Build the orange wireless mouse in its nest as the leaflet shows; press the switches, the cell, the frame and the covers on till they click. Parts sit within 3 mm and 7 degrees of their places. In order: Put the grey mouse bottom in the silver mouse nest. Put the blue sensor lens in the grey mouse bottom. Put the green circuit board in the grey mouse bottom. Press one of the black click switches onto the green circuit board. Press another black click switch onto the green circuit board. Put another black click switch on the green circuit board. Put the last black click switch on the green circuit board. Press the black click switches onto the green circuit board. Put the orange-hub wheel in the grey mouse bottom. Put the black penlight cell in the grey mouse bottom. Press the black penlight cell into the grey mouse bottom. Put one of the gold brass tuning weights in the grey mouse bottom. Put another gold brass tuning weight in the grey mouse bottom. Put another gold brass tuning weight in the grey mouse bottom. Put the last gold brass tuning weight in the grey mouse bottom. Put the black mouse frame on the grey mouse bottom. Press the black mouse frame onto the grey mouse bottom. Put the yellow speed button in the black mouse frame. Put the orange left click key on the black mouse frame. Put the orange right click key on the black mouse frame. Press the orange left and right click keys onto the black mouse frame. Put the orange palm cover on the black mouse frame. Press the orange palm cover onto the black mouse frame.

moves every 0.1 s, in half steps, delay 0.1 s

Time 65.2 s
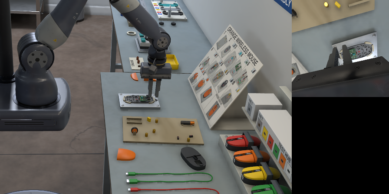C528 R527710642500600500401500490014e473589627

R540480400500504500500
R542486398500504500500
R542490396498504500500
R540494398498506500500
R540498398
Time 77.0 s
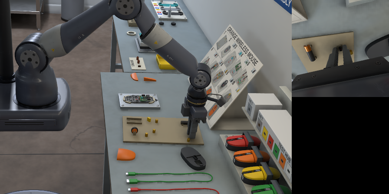C528 R559722598499600500522500403015e496610605

hold
hold
R500494500
R500484500
R494472506
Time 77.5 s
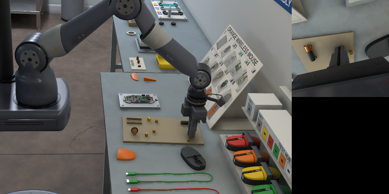C528 R559722598499600500522500403004e495609605

R486462516500502498500
R472460534
R458464556500504500500
R444470574
R434476586500504500500
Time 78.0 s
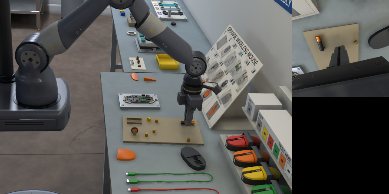C528 R554713605500600500520500402004e489601609

R430482592500504500500
R428486596502504502500
R428490596502506502500
R428494594
R432500590500504500500
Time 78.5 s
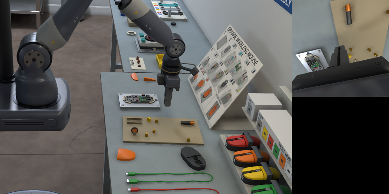C528 R535709630500600500516500401004e477591622

R434506588502504500500
R442512576502504500500
R452520560
R468524542500502500500
R484528522
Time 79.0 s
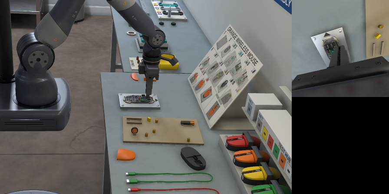C528 R519712652500600500513500401004e471588633

R492522506
R498510498502500500500
R498500498
hold
hold
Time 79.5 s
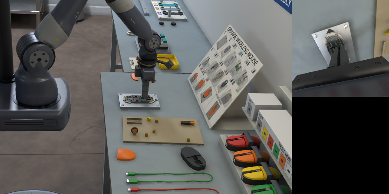C528 R517716655500600500512500401004e472590635

R500504498
R500508498
R500510498
R500512498
R500510498
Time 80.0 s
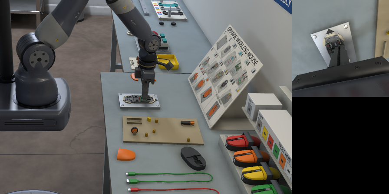C528 R517718655500600500512500401004e473591636

R498506498
hold
hold
R498502498500500500510
R498502498500500500508
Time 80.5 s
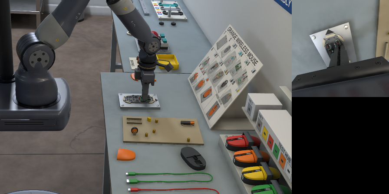C528 R517719655500600500512500401005e474591636

hold
hold
R498500502
R498496502
R498490502
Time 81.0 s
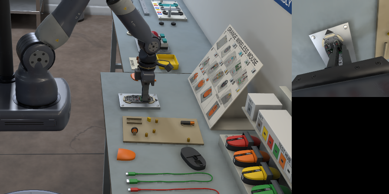C528 R517719655500600500512500401012e474591636

R500484500
R504484508
R508492522
R508498524500500500508
R504500512
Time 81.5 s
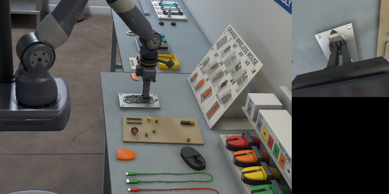C528 R518717658500600500512500401012e473591636

hold
hold
R500502500
R500512498
R498514498
hold
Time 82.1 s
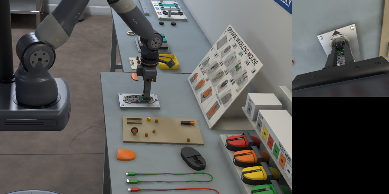C528 R519719659500600500512500401020e474592638

hold
hold
hold
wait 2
R498510498
R498518498
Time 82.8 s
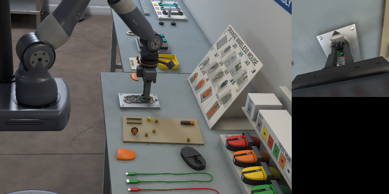C528 R519719659500600500512500401020e474592638

R498522498
R498526498
R498528498
R498526498
R498516498
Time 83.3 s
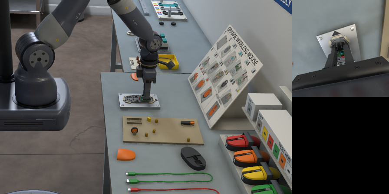C528 R519719659501600500512500401021e475592638

R498504498
R498502498
hold
hold
R498492498500500500497
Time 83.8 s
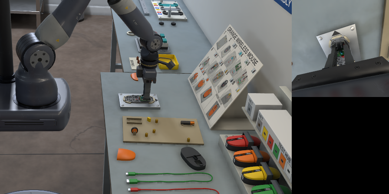C528 R519719659500600500512500401021e474592638

R498482496
R498472488
R496464472
R492462450500502500500
R490464430
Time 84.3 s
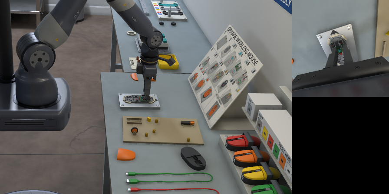C528 R518712655501600500512500401018e469587633

R488468412500502502500
R486472402500504502500
R484476396500504500500
R484480396
R484486394498504500500
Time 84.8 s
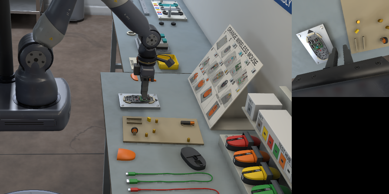C528 R515705633500600501510501400018e463582622

R486490396
R488496402500502500500
R486502408500502500500
R488510420
R492518440498502500500
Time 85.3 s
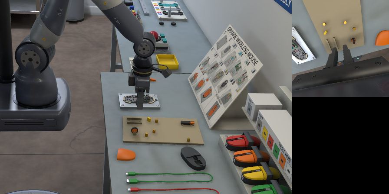C528 R511704604500600501507501400018e460580608

R494522464
R496522482
R498514494
hold
hold
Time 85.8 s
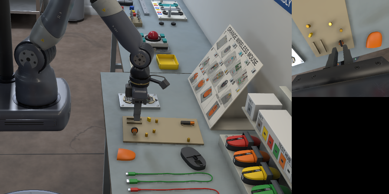C528 R510708597500600500506500400018e463581605

hold
R496514498
R494528496
R494534496
R496532500
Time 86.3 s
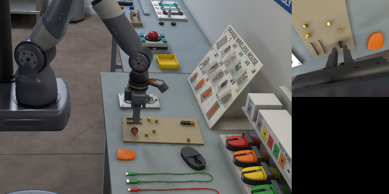C528 R509713596500600500506500400018e466584604

R498528500
R500522500
R500516500
R498510500
hold
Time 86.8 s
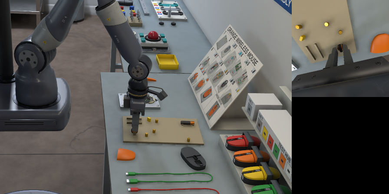C528 R509719596500600500506500400018e471586604

hold
hold
R500498500500500500483
hold
hold
hold
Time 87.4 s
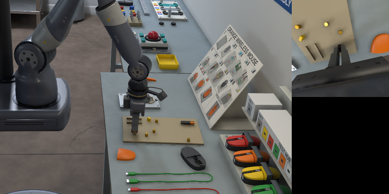C528 R509719596500600500506500400008e471586604

R500496500
R500486500
R500474504
R500460510
R504458530
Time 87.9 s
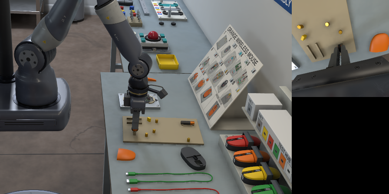C528 R510716597500600500506500400007e469585604

R510462558500498500500
R514470582
R516478598500498500500
R520484606502496500500
R520488608502496500500
